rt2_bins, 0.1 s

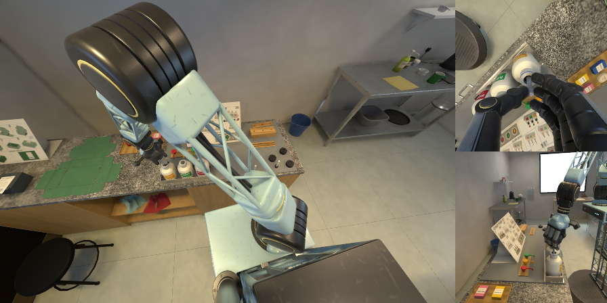R 549 425 218, 20 -2 -98, 79 60 15, 8, tips 0 -17 176, 30 8 177, 0 15 179, -30 8 177. Base. Camera 10 185 940, 56 -15 -81, -26 -97 0

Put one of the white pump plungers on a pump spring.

0 128 128 131 128 128 128 239 128 128 128 128 129 128 128 129 128 128 129 128 128 128 128
